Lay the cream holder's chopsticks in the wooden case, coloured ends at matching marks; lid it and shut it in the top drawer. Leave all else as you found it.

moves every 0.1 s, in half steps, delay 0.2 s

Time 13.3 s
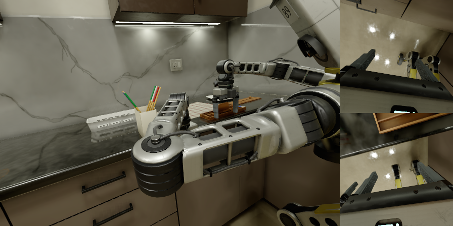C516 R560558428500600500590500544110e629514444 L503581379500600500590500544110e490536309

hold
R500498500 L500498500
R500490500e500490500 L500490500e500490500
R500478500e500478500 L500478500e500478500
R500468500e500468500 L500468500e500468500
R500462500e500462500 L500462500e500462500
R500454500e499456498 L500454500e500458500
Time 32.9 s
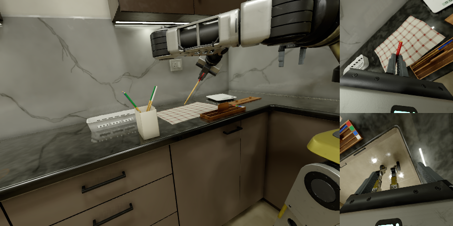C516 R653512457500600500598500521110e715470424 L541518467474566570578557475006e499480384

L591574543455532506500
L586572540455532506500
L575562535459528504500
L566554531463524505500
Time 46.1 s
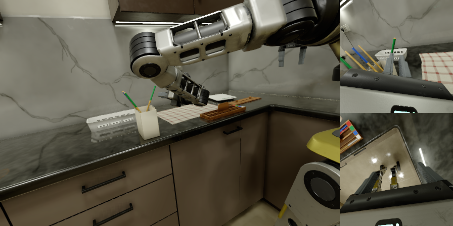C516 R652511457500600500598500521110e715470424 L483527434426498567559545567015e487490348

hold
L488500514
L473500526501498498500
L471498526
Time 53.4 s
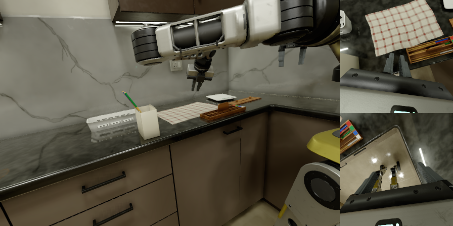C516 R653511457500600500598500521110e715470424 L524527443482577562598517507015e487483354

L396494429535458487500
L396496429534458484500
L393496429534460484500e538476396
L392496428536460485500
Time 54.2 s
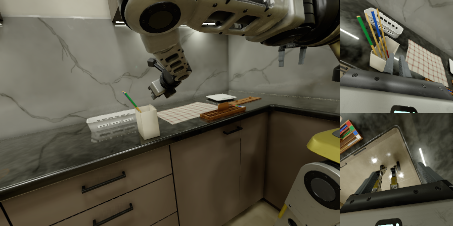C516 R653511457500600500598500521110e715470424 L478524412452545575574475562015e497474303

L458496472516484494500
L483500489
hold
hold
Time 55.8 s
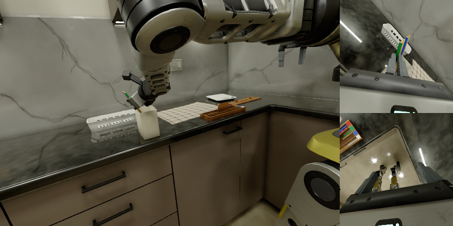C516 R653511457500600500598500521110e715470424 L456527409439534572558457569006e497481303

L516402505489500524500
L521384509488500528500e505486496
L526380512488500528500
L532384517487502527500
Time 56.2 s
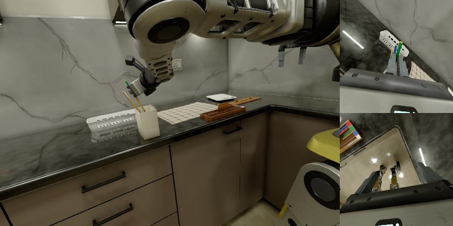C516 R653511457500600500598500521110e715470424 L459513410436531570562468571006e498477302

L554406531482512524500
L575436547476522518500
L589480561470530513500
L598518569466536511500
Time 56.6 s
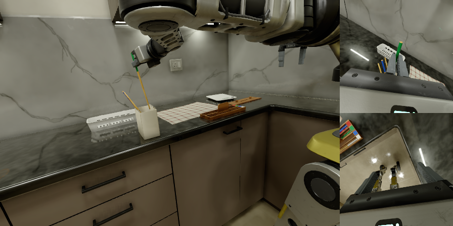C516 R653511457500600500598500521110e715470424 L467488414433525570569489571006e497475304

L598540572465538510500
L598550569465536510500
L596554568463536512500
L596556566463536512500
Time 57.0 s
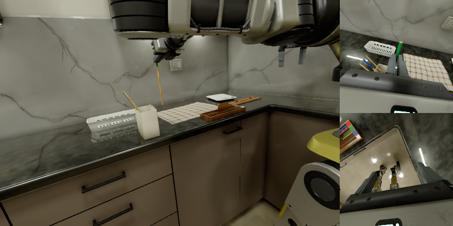C516 R653511457500600500598500521110e715470424 L488489428449538577585512551006e490476319

L595558563463536512500e493522615
L595558560463534512500e504516618
L596558558465534513500
L595560556465534513500
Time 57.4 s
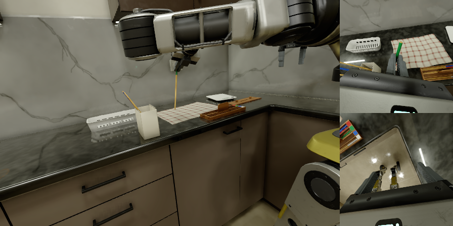C516 R652511457500600500598500521110e715470424 L512504445467558574593532516006e487482351

L595560553465534513500
L596562551465534513500
L596562551465532513500
L594562550463532512500
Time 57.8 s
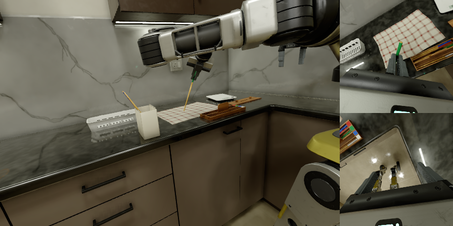C516 R652511457500600500598500521110e715470424 L530515456478573565590541486006e492485370

L593562547463534512500
L594562546465534513500e587504589
L596562544465532513500e601500586
L594558543465532513500
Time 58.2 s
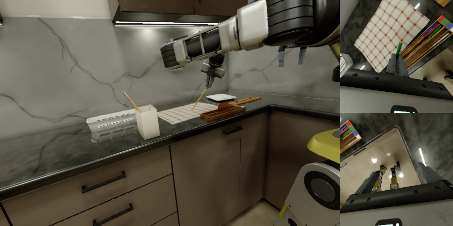C516 R653511457500600500598500521110e715470424 L551530467484587546578540452006e507488393

L586554540465530513500
L577548536468528512500
L567542532472524510500
L558536529476520508500
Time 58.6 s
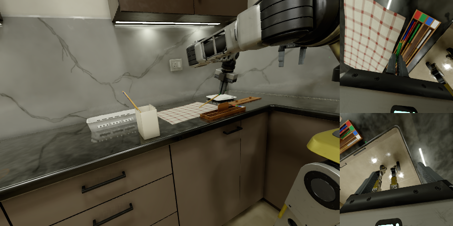C516 R653512457500600500598500521110e715470424 L572543476483595524560530425006e531489410

L540524519484514506500
L516510508
L501502503500502500500
hold
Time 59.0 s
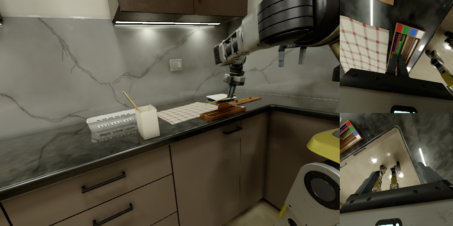C516 R653512457500600500598500521110e715470424 L584550482479597509545518413006e558490416

hold
L497516501497498505500
L494532501496496507500
L496546499
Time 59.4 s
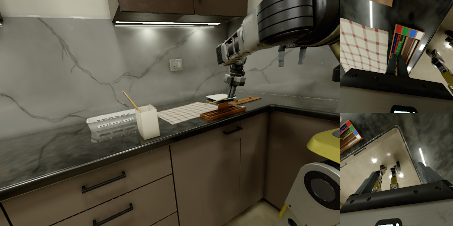C516 R653511457500600500598500521110e715470424 L584551482479597509544518412006e558491416

L496552499501498498500
L495544497502498497500
L496530495502500497500
L497516498
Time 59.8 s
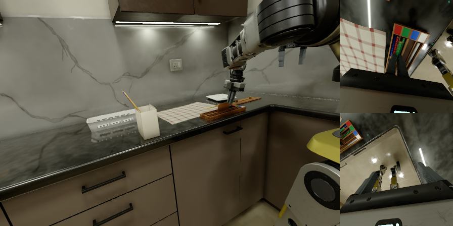C516 R653511457500600500598500521110e715470424 L583561482477597507546517413006e563496415

L496508499501500498510
L497504501501500498509
hold
L500500500
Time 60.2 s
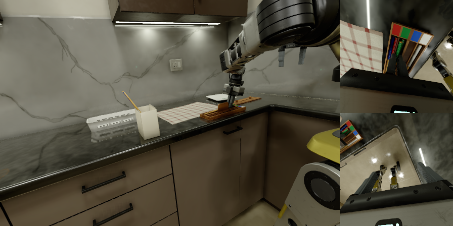C516 R653511457500600500598500521110e715470424 L583564482479597508546517413011e561497415

hold
hold
L500464500502496497500
L498430499506492492500e449464505
L484416492512484486500
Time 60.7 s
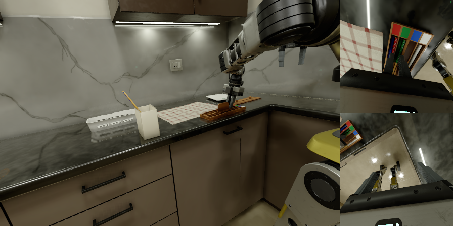C516 R653512457500600500598500521110e715470424 L583564481479598508547517413015e561498415

L470418480518478481500
L451428470521470476500
L431442459524464475500
L416454449524460475500
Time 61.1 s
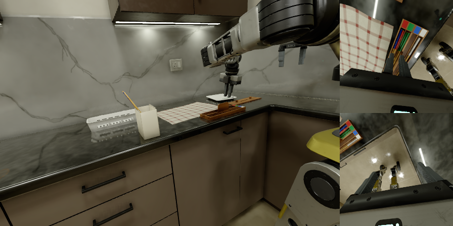C516 R653512457500600500598500521110e715470424 L578546479489598517560520423015e543491414

L406464443524458478500
L401474439523458479500e386502403
L400478441523458479500
L398482440522458478500
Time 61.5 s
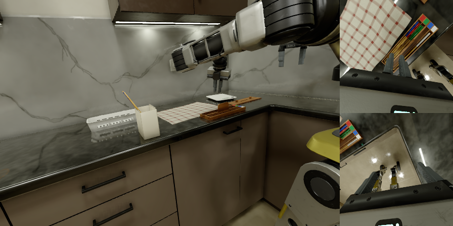C516 R652512457500600500598500521110e715470424 L559536467499594534584520449015e514491399

L397482439523458479500
L397484439522458481500
L397484439521458483500
L395486441523458484500
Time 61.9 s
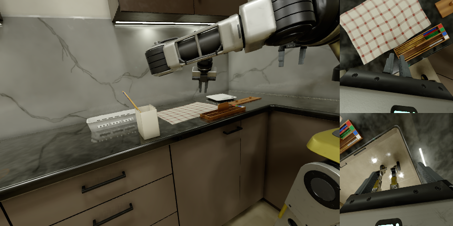C516 R652511457500600500598500521110e715470424 L536531454500586551598511482015e494491373

L394486439523458484500
L393486437523458484500
L393486437522458485500
L393486437522458485500
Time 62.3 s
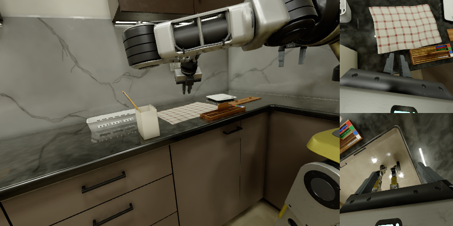C516 R652511457500600500598500521110e715470424 L513528440492577564599498515015e486485344

L393484437524458485500e526450402
L392482436526458486500e532462411
L392482436525458488500
L392480436523456487500
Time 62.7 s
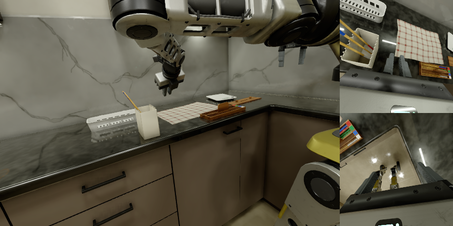C516 R653512457500600500598500521110e715470424 L489525426478566572588482544015e490473319

L392478436525456488500
L404478442524460489500
L425482453520468492500
L452488471512480496500
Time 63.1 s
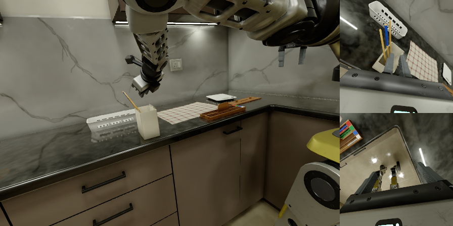C516 R653511457500600500598500521110e715470424 L466520412460555573568464564015e497468304

L480496487
L495500497500498500500
L500500500
hold
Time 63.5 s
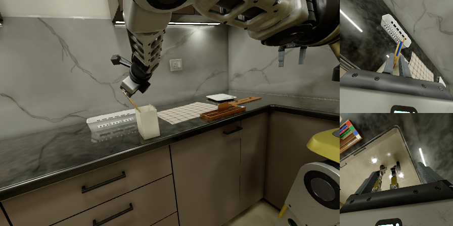C516 R653511457500600500598500521110e715470424 L457518406453551572558457569015e500469300

L496504509
L486514522
L481520528
L481520528
L486514522
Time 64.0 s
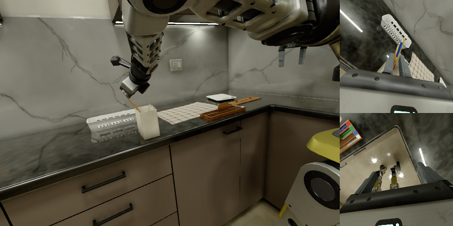C516 R653511457500600500598500521110e715470424 L456519408452551572558457569015e498471302

L491510513
L496504507500500500485
hold
L500500500
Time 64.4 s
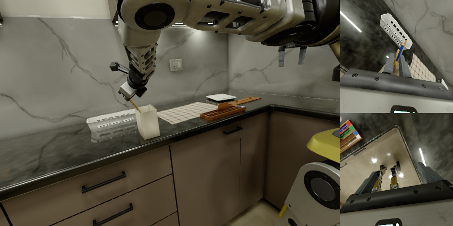C516 R653511457500600500598500521110e715470424 L453523413452551572558457569015e495473307

hold
L497482501499500502500
L492446497498500503500
L490414493497500508500e510478488
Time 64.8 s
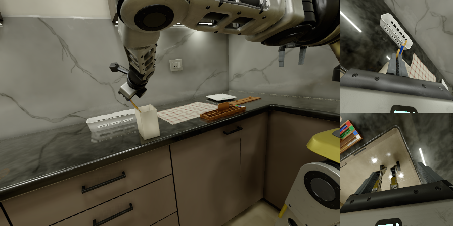C516 R653511457500600500598500521110e715470424 L452523413452551572558457569004e495473307

L489390495496500509500e510478488
L491380496497500508500e508480491
L496378499498500506500
L516392508499498497500
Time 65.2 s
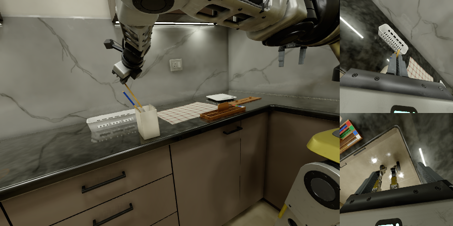C516 R653511457500600500598500521110e715470424 L450502413449550570560462570004e497469305

L549420523505492482500
L578468535507488468500
L593522540500484460500
L597560542497484457500
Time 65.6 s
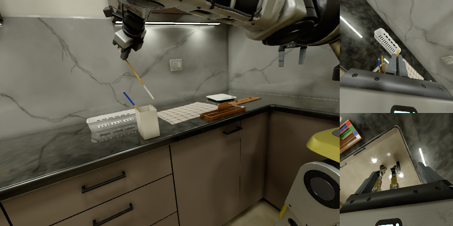C516 R653511457500600500598500521110e715470424 L457482416451553569554456572004e496467307

L595576541494486458500
L594580538492486458500
L594582536490486460500
L593582537489486462500
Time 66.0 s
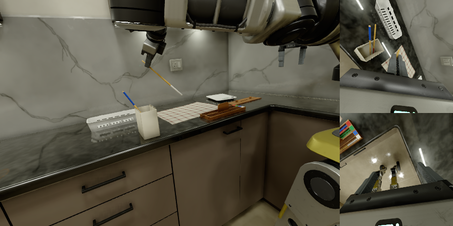C516 R653511457500600500598500521110e715470424 L478495425463569562529445578004e490471319

L593582537489488462500
L593580537489486462500
L593578537488486463500
L592576539487486465500
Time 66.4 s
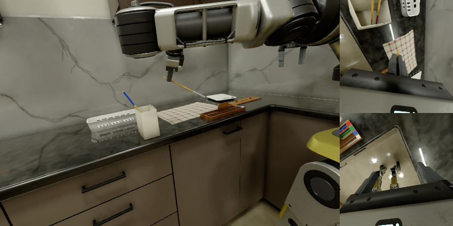C516 R653511457500600500598500521110e715470424 L499513433479582553504447585004e486480335

L593576540487486465500e513548578
L595574541487486465500e518544574
L595572541487486465500
L597570542486486467500
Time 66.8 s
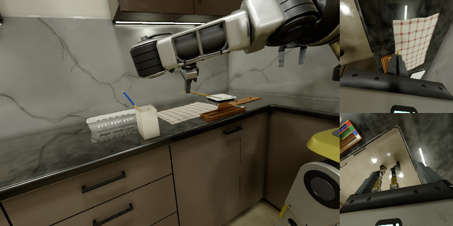C516 R653512457500600500598500521110e715470424 L520530442498590542481458589004e488491353

L597566545486484467500
L588558541487486470500
L569544534489490476500
L543526521494494487500
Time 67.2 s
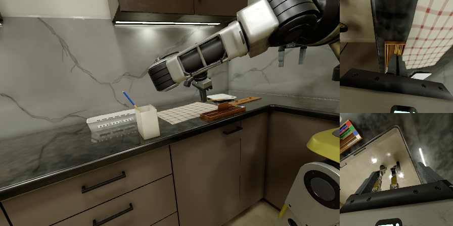C516 R653511457500600500598500521110e715470424 L541545451517593533462476589004e495502369

L518510509499496494500
hold
hold
hold
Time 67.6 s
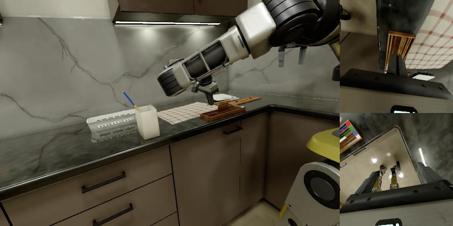C516 R653511457500600500598500521110e715470424 L549550455524592530456483588004e501508376

hold
L503518495499500502500
L507536490498500503500
L507548493497500505500
L505550496498500506500
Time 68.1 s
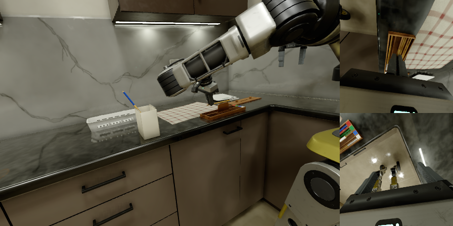C516 R653511457500600500598500521110e715470424 L549552455524592530456483588004e501508376

L504540501499500504500e507508504
L505524503499500502500
L503514502499500502500
L503510499499500502511
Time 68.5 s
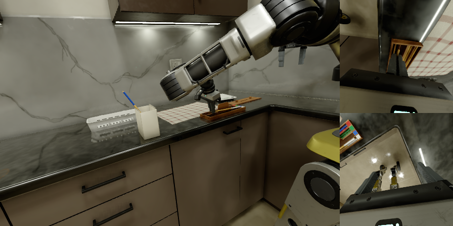C516 R653512457500600500598500521110e715470424 L551562454520594528457483588004e503512376

L502504501
hold
hold
hold
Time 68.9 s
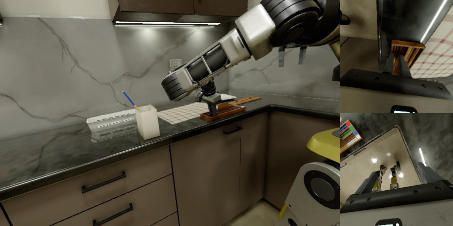C516 R653511457500600500598500521110e715470424 L551564454519594528457483589015e504512377

hold
L487468491499502509500
L467438481500506519500
L439430469500512533500
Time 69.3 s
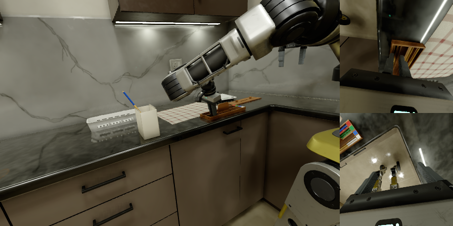C516 R653511457500600500598500521110e715470424 L551563454519594527457483589015e503511377

L416434457499516545500
L401440451501518549500
L392450450504520548500
L389458451507520548500e461454431
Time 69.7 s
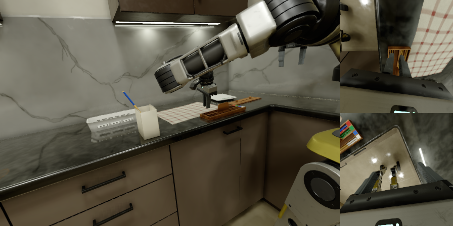C516 R653512457500600500598500521110e715470424 L536548446495596527472472592015e496501372

L389462451508520546500e465452422
L389464451509520544500
L388468452512522544500
L389468453513522542500
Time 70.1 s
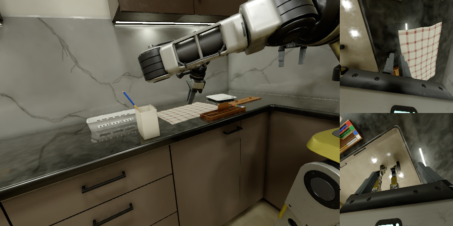C516 R653512457500600500598500521110e715470424 L515540437469589535496462593015e489493359

L389470453514520540500
L388470455516520542500
L390470456518520541500
L390470456521520540500
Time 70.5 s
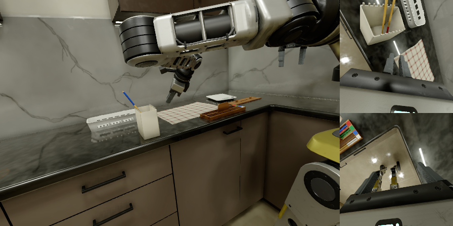C516 R653511457500600500598500521110e715470424 L490532426450571549524457587015e486482335

L393470458521518538500
L415474465518516531500e523476451
L440480475513512523500
L467490488508506513500
